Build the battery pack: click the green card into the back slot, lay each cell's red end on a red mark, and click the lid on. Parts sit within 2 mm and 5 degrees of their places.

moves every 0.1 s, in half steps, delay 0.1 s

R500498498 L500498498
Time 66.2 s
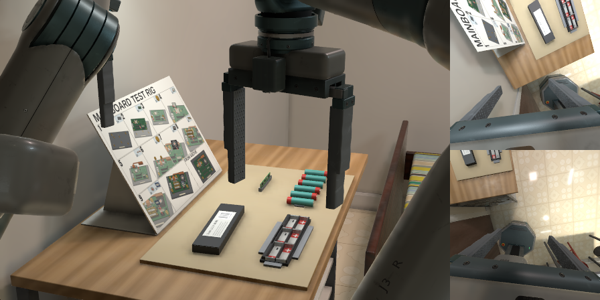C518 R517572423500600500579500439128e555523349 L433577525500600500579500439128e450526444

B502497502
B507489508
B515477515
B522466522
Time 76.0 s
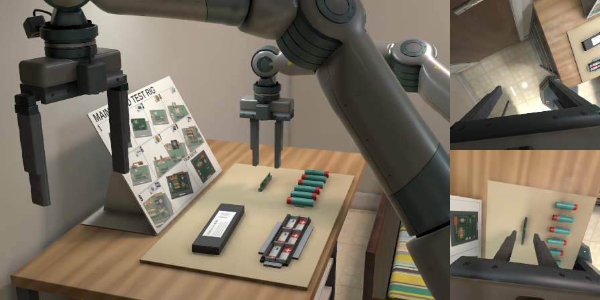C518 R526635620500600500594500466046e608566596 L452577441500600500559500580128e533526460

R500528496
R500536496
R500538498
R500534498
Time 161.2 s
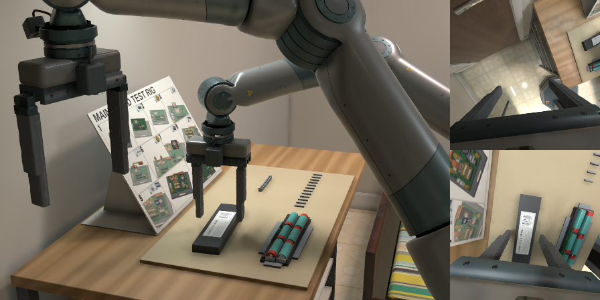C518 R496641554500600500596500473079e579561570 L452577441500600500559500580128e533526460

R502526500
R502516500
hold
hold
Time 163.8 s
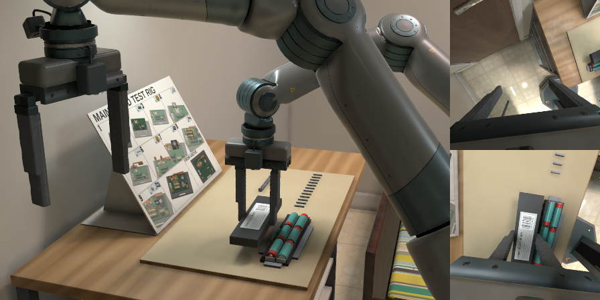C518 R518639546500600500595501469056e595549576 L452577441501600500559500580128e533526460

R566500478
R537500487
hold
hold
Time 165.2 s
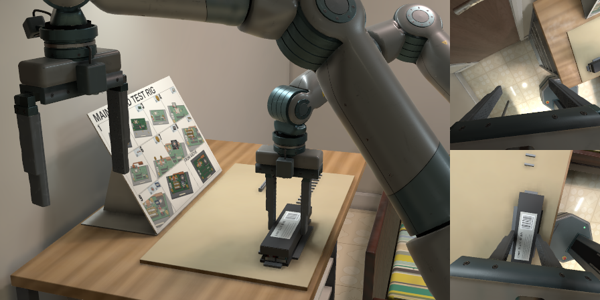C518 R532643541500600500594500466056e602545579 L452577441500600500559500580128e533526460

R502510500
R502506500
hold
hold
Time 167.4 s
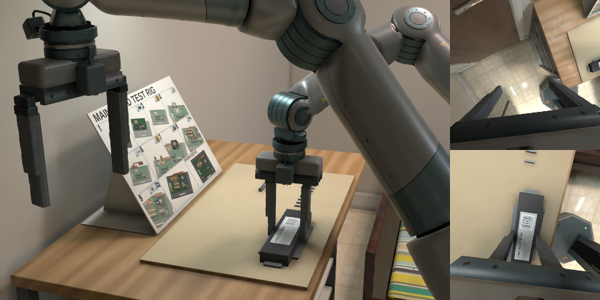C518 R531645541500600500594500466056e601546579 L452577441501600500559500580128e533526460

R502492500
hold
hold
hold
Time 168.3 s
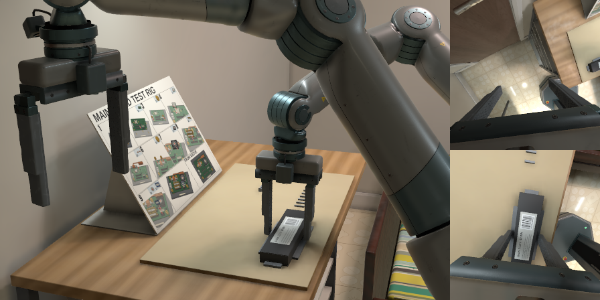C518 R531645541500600500594500466080e601546579 L452576441500600500559500580128e533526460

hold
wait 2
R502486500
R502468500
R502442500
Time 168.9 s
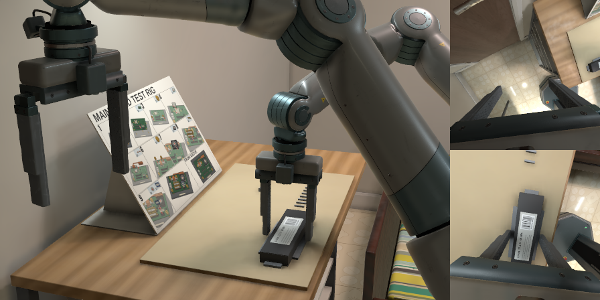C518 R531645541500600500594500466079e601547580 L452577441500600500559500580128e533526460

R502422500e519472488
R502408498e523466484
R502404498e521466482
R502414498
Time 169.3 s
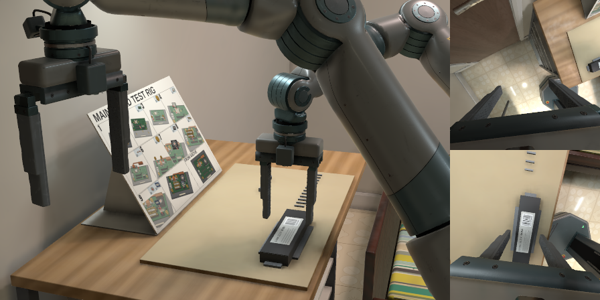C518 R531634541500600500594500466079e605542578 L452577441500600500559500580128e533526460

R504432500
R502458500
hold
hold
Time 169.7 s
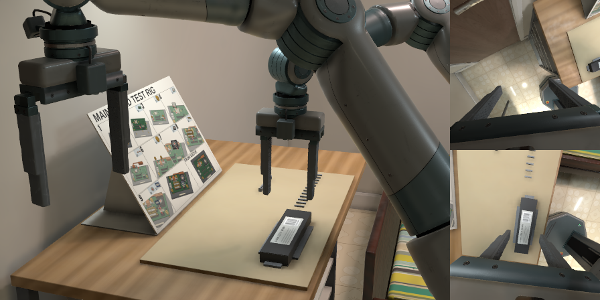C518 R532621541500600500594500466079e608538576 L452577441500600500559500580128e533526460

hold
hold
hold
hold
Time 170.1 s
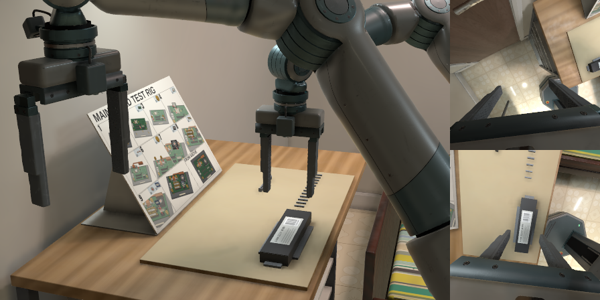C518 R531621541500600500594500466079e608538576 L452577441500600500559500580128e533526460

hold
hold
hold
hold
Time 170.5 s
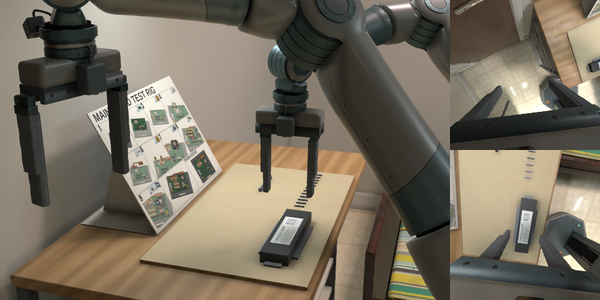C518 R531621541500600500594500466079e608538576 L452577441500600500559500580128e533526460

done
